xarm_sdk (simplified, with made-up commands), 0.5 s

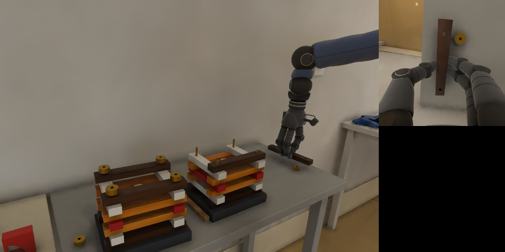R 602 -619 46, 1 0 -100, 19 98 0, 20, tips 0 -22 176, 15 21 178, -15 21 178. Base. Camera 261 379 456, 63 -72 -31, -75 -66 2
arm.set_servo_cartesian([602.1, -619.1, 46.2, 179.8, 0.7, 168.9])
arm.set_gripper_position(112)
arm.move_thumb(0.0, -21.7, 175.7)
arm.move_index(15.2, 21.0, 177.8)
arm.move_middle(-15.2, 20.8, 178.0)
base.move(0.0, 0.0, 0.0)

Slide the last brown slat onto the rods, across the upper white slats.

arm.set_servo_cartesian([632.8, -515.8, 108.8, 180.2, 0.3, 191.9])
arm.set_gripper_position(31)
arm.move_thumb(0.0, -1.7, 167.6)
arm.move_index(15.2, 3.9, 171.7)
arm.move_middle(-15.2, 3.8, 172.0)
